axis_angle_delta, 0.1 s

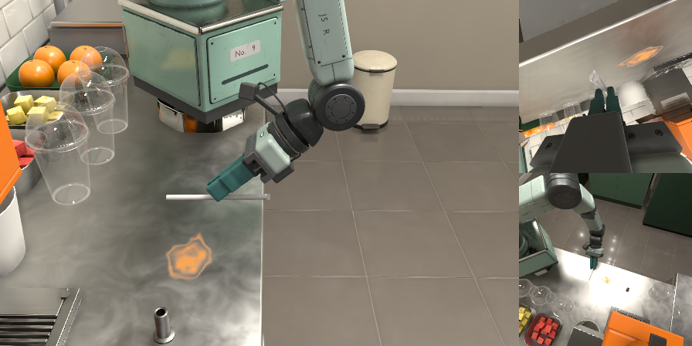R 215 301 57, 63 -46 -62, 70 68 20, 8. Camera 636 826 534, -58 -60 -56, -72 70 0

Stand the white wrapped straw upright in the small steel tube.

position: 0.8 0.4 2.1; rotation: 0.84 -0.53 -0.10 9.8; gripper: 0.9
